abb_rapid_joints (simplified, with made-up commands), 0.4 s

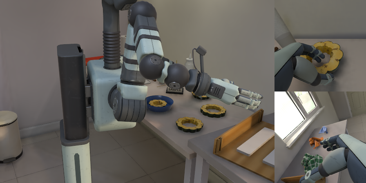R joints 170 -14 -92 142 -72 5 54, 356 -418 439, 92 31 -25, 29 -95 -13, 81, tips 13 -10 103, 18 89 104, 3 90 105, -11 90 102. L joints 94 35 28 47 16 8 18, 702 486 25, 51 -17 -84, -46 -88 -10, 39, tips 13 -13 104, 20 -65 105, 5 -65 105, -9 -34 56. Torso joints 596. Base. Camera -136 -1098 747, 24 90 -37, 97 -25 1
T_ROB_R: MoveAbsJ [169.9,-14.2,-92.0,141.8,-72.4,4.6,54.4], v10, fine, tool0;
T_ROB_R: g_MoveTo 80.6;
T_ROB_R: Set_thumb [12.5,-10.3,103.3];
T_ROB_R: Set_index [17.8,89.0,104.3];
T_ROB_R: Set_middle [3.3,89.6,105.3];
T_ROB_R: Set_ring [-10.6,89.9,102.2];
T_ROB_L: MoveAbsJ [94.3,34.6,27.8,47.0,16.4,8.0,18.3], v10, fine, tool0;
T_ROB_L: g_MoveTo 39.4;
T_ROB_L: Set_thumb [12.7,-13.2,104.5];
T_ROB_L: Set_index [20.2,-65.0,105.4];
T_ROB_L: Set_middle [5.0,-65.5,105.2];
T_ROB_L: Set_ring [-8.5,-33.6,55.9];
Set_torso [595.8];
Set_base [0.0,0.0,0.0];

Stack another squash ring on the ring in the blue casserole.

T_ROB_R: MoveAbsJ [169.8,-14.3,-91.9,141.7,-72.4,4.7,54.6], v10, fine, tool0;
T_ROB_L: MoveAbsJ [91.1,33.5,28.2,43.6,15.3,7.3,18.9], v40, fine, tool0;
T_ROB_L: g_MoveTo 34.3;
T_ROB_L: Set_thumb [12.7,-16.7,104.3];
T_ROB_L: Set_index [20.1,-62.2,105.4];
T_ROB_L: Set_middle [4.9,-63.6,105.2];
T_ROB_L: Set_ring [-8.5,-33.6,54.9];
Set_base [0.0,0.2,0.0];
